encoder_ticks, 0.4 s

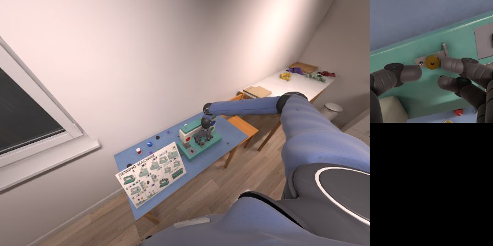R joints 68 54 -98 96 -65 -17 45, 690 -407 856, 2 -2 -100, 11 99 -2, 24, tips 0 -25 158, 15 23 161, -15 21 160. Torso joints 928. Base. Head -20 45. Camera 134 -37 1746, 66 -24 -71, -34 -94 0
2823,2664,936,3138,1305,1853,2565,24,0,-25,158,15,23,161,-15,21,160,928,0,0,2048,1820,2559

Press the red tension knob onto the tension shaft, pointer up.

2830,2663,938,3142,1292,1854,2569,26,0,-25,159,15,23,161,-15,23,160,928,0,0,2048,1821,2559
